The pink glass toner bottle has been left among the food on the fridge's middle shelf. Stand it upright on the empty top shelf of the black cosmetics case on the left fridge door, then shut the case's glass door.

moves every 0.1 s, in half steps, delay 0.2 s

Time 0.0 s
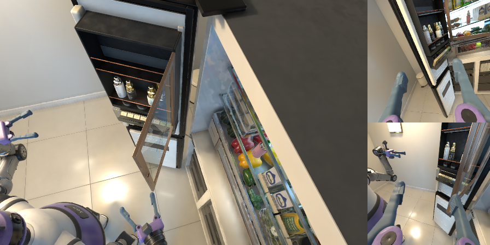C562 R466706276448517584585524548100e498774210 L349706353588508547547505412100e284778342

hold
R519498507505502497500
R550496515510504494500
R578496526515508491500
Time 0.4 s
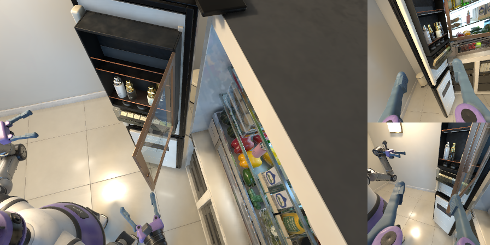C562 R467706276449516584585522547100e498775210 L349706353588508547547505412100e284778342

R594498537520512489500
R600504545520516489500
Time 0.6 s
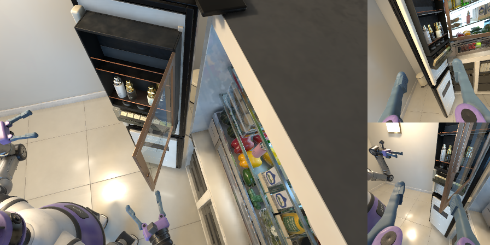C562 R475706279451513586587517546100e498776211 L349706353588508547547505412100e284778342

R601510549520520489500
R598514552517524490500
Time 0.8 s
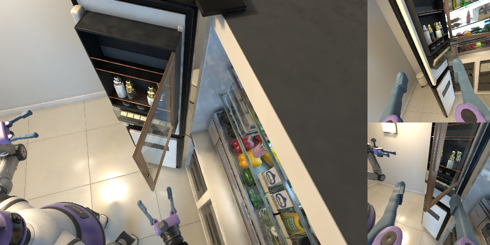C562 R486706284457509590590510543100e497777213 L349706353588508547547505412100e284778342

R597516556515528489500e489518520
R592518559511534490500e491514520
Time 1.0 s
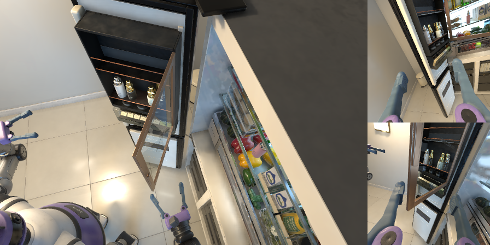C562 R500708291467503594594502533100e496779215 L349706353588508547547505412100e284778342

R585516561506538493492e494508515
R580512558503540497500e499500510
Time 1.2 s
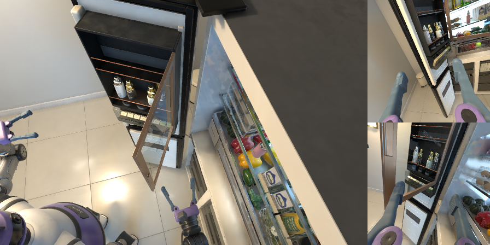C562 R508710296476501597597499524100e495781218 L349706353588508547547505412100e284778342

R578508551501540498485e504494509
R575502544498540499500e510486511
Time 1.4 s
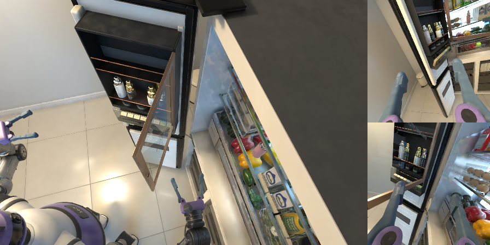C562 R516711303490500600599497510092e495780219 L349706353588508547547505412100e284778342

R577494539496540501492e513478514
R579486531495538503500
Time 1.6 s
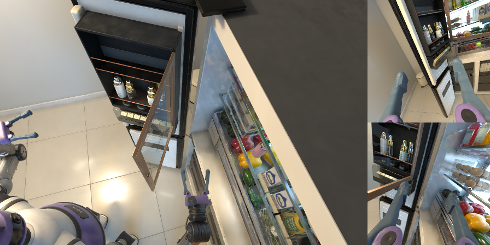C562 R525712308505501600600497496084e496779220 L349706353588508547547505412100e284778342

R580478525495538503493
R582472517495540505500
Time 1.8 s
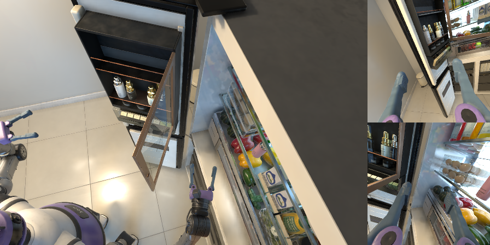C562 R533710312518503598598497482076e497776222 L349706353588508547547505412100e284778342

R584466511495540505492
R586460504495538505500
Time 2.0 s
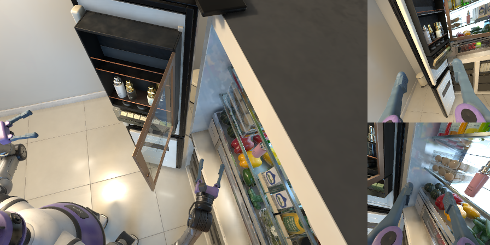C562 R542708314532506594595498468069e500771225 L349706353588508547547505412100e284778342

R587456498494538507497e516442541
R587454492494538507500e513438545
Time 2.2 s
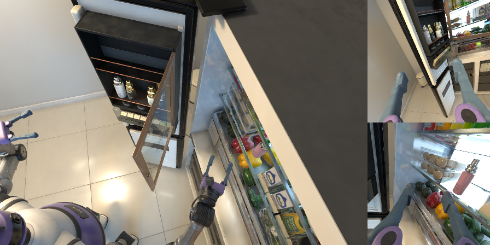C562 R552704315545509589589499455061e502765228 L349706353588508547547505412100e284778342

R586454487495538505500e510438542
R574458486497532503500
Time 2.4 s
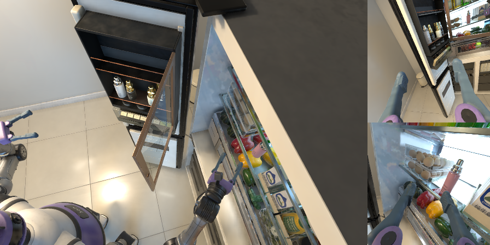C562 R562699315556513582582500443058e503758233 L349706353588508547547505412100e284778342

R555468487499524504500
R534480490499516502500
